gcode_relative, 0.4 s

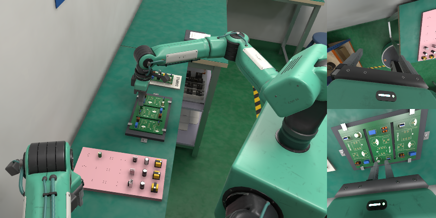R 613 -257 69, -1 0 -100, -36 93 0, 19. L 439 375 224, 0 0 -100, 0 -100 0, 110. Camera 109 632 915, 31 -69 -65, -86 -49 11

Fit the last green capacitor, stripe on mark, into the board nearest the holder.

T1 G91 G1 X-5.4 Y91.0 Z0.8 A-0.1 B0.0 C-26.5 S25.9
T2 G91 G1 X0.2 Y0.2 Z-0.2
